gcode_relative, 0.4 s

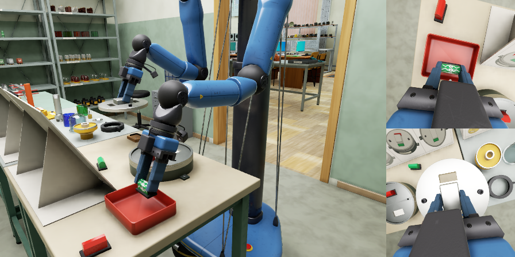R 401 -257 187, 42 -8 -91, -19 -98 0, 44. L 626 179 70, 42 -3 -91, -6 -100 0, 43. Base. Camera 962 671 399, -68 -66 -31, -69 72 -2

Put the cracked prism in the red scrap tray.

T1 G91 G1 X0.0 Y0.0 Z0.0 A0.0 B0.0 C0.0 S35.0
T2 G91 G1 X2.1 Y-0.2 Z-33.0 A0.0 B0.0 C0.0 S33.8
